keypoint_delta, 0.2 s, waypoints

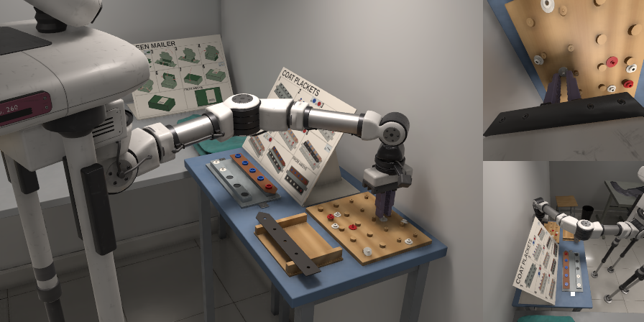R 349 706 1087, 1 100 -1, -92 1 -38, 13. Camera 741, 0 46 89, 100 1 0

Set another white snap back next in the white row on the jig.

R500504500
